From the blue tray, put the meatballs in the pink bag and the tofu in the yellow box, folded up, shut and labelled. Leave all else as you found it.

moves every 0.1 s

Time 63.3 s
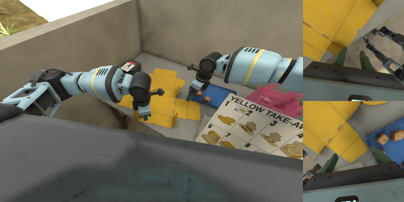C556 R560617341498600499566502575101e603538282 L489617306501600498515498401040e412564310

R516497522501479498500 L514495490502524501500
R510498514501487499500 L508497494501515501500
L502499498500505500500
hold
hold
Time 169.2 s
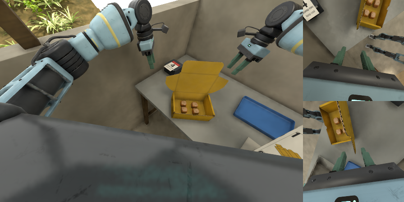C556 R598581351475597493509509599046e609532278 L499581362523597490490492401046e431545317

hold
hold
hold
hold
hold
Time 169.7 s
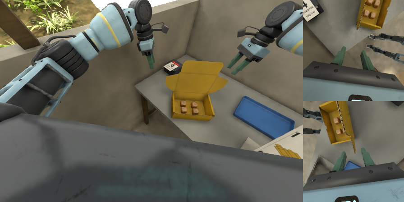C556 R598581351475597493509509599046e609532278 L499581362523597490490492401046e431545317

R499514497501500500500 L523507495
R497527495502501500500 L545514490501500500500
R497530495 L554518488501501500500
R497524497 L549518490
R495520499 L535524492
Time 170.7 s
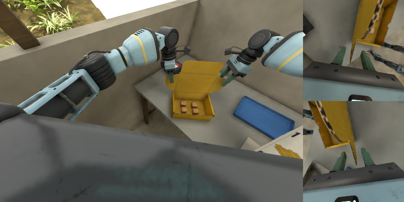C556 R595599349475597495510507599046e613541275 L526600355523597491489493401046e452553314

R500500500
hold
R500500500500500500460 L500500500500500500460
R500500500500500500460 L500500500500500500460
R500500500500500500460 L500500500500500500460
hold
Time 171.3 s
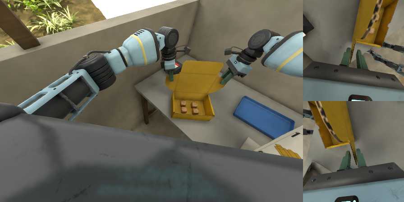C556 R595599349475597495510507599012e613541275 L526600355523597491489493401012e452553314

hold
hold
R500500499500502500500 L500499500500498501500e499496501
R499500497500511499500e508495493 L500499496500489501500e492498502
R497500494500521498500 L499499493500479502500
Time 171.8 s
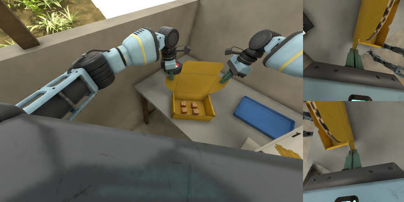C556 R594599348475597497517507598002e615540273 L526600355524597492497493400002e451553314

R495499493500526498500 L500499491500475502500
R496500492499526498500 L501499491500474502500
R495500493499526498500 L503499492500474502500
R495500493499526498500e508492491 L504499493500474502500
R494500494499526498500 L505499493500474502500
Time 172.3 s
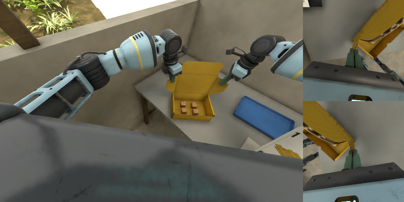C556 R592599345480598509562506578002e622537266 L526599351521598504545494411002e446555315

R494500494499526498500 L506499493500474502500
R493500494499526498500 L507499493500474502500e508497499
R493500495500526498500 L507500493500474502500e509496499
R492501494502525498500 L508500492503474501500
R491502492505525498500 L508501490505474501500
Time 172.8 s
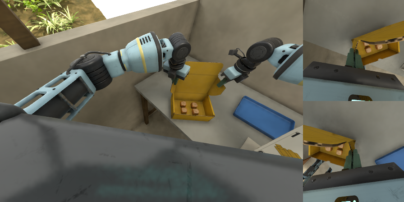C556 R589599342490598518592502538002e625534262 L529599347513598515583498444002e449554314

R490502491506526499500 L508502489507475500500
R490503491507526499500 L508502489508475499500
R490504492508525500500e503497495 L509503489508475498500
R491505492509523501500e503498495 L509504489509477497500
R494508488514514500500 L505507487514486496500
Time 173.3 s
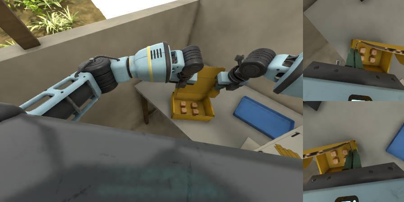C556 R584600337503594535599500490002e628534258 L533601342503594535599501489002e455556313

R496512484519504498500 L502510483520496497500
R497514482521500497500 L500513481522500497500e496509499
R497516483521499497500 L500514482521501497500e500509498
R498517486520499497500 L500516485521501497500e504511497
R498518488520500497500 L500517486521501497500
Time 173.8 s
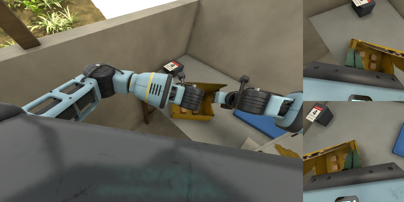C556 R583607328508571570599503486002e635543244 L532607333505571570600499494002e455561312

R498519489520500497500 L501518487521501498500
R498520491519499497500 L501519489520501498500
R499521492519499497500 L501520490521502497500
R498522493519500497500e493527501 L501521491521502497500e515516488
R498516496512500497500 L501515493514501498500
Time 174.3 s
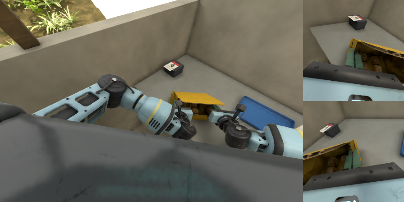C556 R582616323510535593599504487002e635560239 L532617328508536593600498493002e462570306

hold
R499503501498500499500
L502502498499502500500
hold
R499503502497500499528 L502501498499502500528
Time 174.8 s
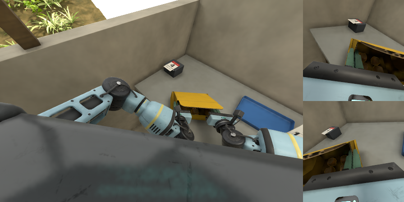C556 R582618323511531595599504487002e634561239 L532618328507532595600497493002e463571305

hold
L501501499
R501500501499500499500
R501500499
R501497494 L498497495
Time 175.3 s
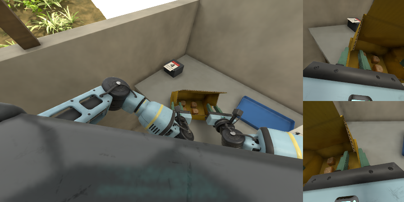C556 R582618323511533594599503488030e634561239 L532619327509532594600497491030e463571305

R501493487 L496493488
R502487477 L494487478
R503483468 L491483470e504496500
R503488476 L493487476e506494500
R501495491
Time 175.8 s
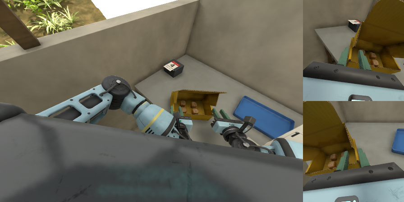C556 R583612311511533594599503488030e638558230 L529612316510532594600497491030e464570306

R500500500
hold
hold
hold
L500500499
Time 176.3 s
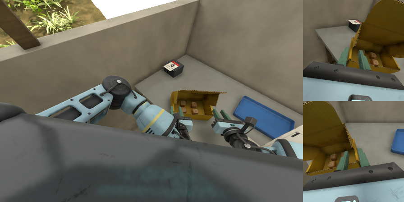C556 R583612311511533594599503488030e638557229 L529612316509532594600497491030e464570305

L500500499e503496500
hold
hold
hold
hold
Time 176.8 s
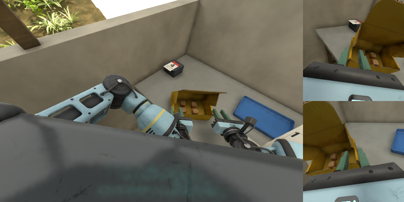C556 R583612311511533594599503488030e638558229 L529612315509532594600497491030e465569305

R516501510494499500500 L499497496491503493526
R532503521487498499500 L499494492482507486500
R535501525483498500500 L498492491478508483500
R529501525482498501500 L498493490478508482500e459498511
R521499525481499501500 L499492490479508483500e459498509
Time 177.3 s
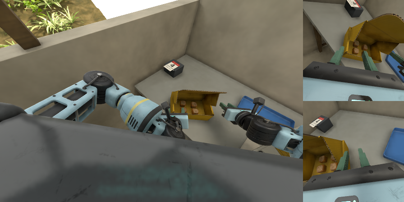C556 R598613322508556582600500490030e640549225 L528609311533556576593466485056e449568311

R513499524480500501500e497482523 L499491490480508484500e458500505
R507499523480500502500e494480530 L498491489479508483500e455502502
R504498522479500502500 L498491490478508482500e454502499
R502498521479500502500 L499491491478508483500e454503496
R501497522479500502500 L500490492479508483500e456502493
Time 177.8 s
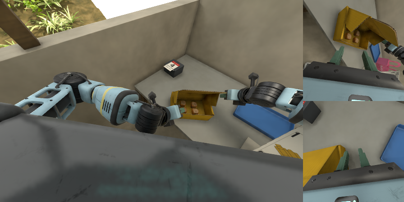C556 R601612335505583556600500491030e636539241 L527603305562565544575434493056e425569311

R500498521479500502500 L500491494479508482500e457501491
R498498521479500502500 L499492496478509483500e460501490
R492497523479500502500 L499492499478509483500e464498491
R485496524480500501500 L500492502479508483500e471493493
R478498521483500501500 L500494506481507484500
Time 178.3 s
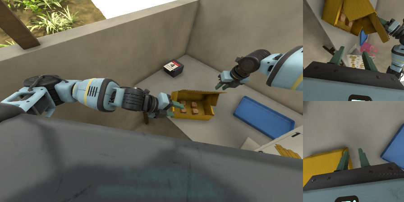C556 R597610348502598520600500491030e622533265 L527599304585552508550415514056e405568307

R476499518487501501500 L500496508483506486500
R476501515489501501500 L501496507485506488500
R480501511492500501500 L502496505489505491500e510447517
R485501507495500501500 L502498507492502493500e523434519
R489501505497500500500 L500499508493502495500
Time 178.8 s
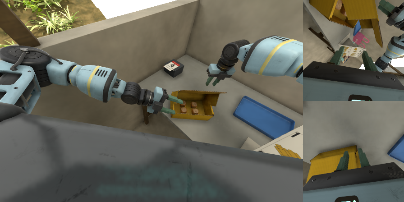C556 R586610354500600504600500491030e607536280 L528597308594534491535412530056e406547312

R489502505497500500500 L498499511494501495500e531447510
R488502505497500500500 L498500508493502495500
R487501506497500500500 L499500506493502495500
R480502506497500500500 L500496509490504492500e512499502
R468509504497500500500 L500496513484506487500e510515503
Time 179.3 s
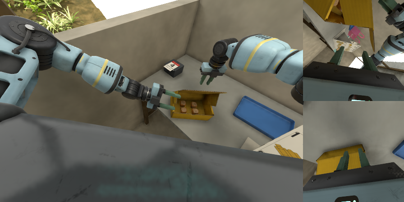C556 R577612357500600498600500491030e598538286 L527595313596519481526413543056e418533315

R462516503498500500500 L500496517480508484500e510529503
R463522501 L499496519478509483500
R473524500 L500493519478509483500
R487527498 L503492518478508483500
R496525496 L509490513481506484500
